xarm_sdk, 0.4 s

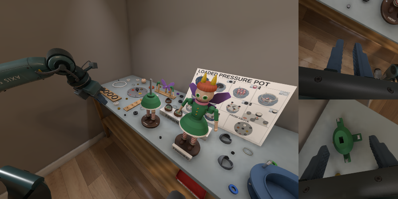R 515 -710 814, 13 -48 -87, -97 -25 -1, 71. L 439 315 945, 40 -11 -91, -26 -96 0, 18. Base. Camera 116 20 1199, 82 19 -54, 22 -97 0
right.set_servo_cartesian([514.7, -710.1, 813.7, -179.2, -29.6, -76.1])
right.set_gripper_position(546)
left.set_servo_cartesian([439.1, 315.4, 944.7, -179.9, -24.7, -15.4])
left.set_gripper_position(140)
base.move(0.0, 0.0, 0.0)

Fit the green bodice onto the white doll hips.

right.set_servo_cartesian([518.0, -724.6, 788.2, -179.1, -29.8, -76.1])
left.set_servo_cartesian([439.0, 315.4, 944.7, -179.9, -24.7, -15.4])
base.move(0.0, 0.2, 0.0)
